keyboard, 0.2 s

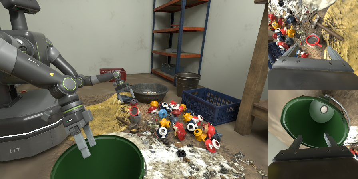R -142 327 393, 39 88 -27, -7 32 95, 79. L -50 438 1083, 42 87 -26, -81 49 33, 104. Camera 625, 0 31 95, 100 -1 0

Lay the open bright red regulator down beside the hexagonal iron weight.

R> r25 L> r24
